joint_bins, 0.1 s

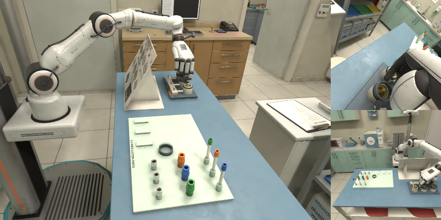R joints -25 49 50 -72 111 70, 746 170 72, -1 -1 -100, 20 -98 1, 37, tips 21 26 177, 22 107 179, 9 62 104, -14 56 91, -31 56 83. Torso joints 450. Base. Camera 440 -939 541, 15 84 -52, 99 -16 4

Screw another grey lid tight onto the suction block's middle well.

129 115 150 137 97 125 69 128 128 128 128 128 128 128 128 128 128 128 128 128 128 128 128 128 128 128
